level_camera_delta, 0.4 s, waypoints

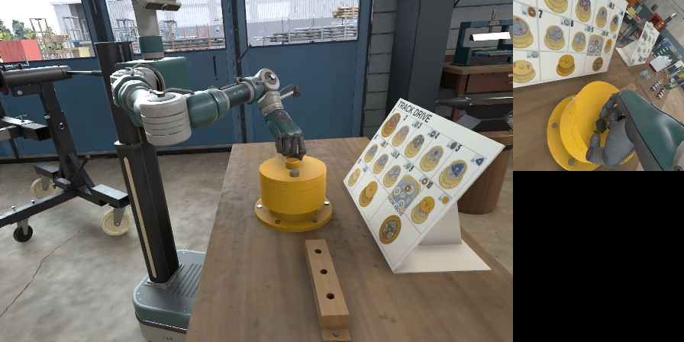R 75 322 802, -1 100 -1, 51 0 -86, 18, tips 17 24 107, 17 69 108, 6 43 72, -10 41 61, -22 41 55. Base. Camera 453, -2 40 92, 100 6 0

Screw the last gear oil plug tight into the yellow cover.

R501501498502421501499t500500500i500500500m500500502r500500503l501498503 B500500500
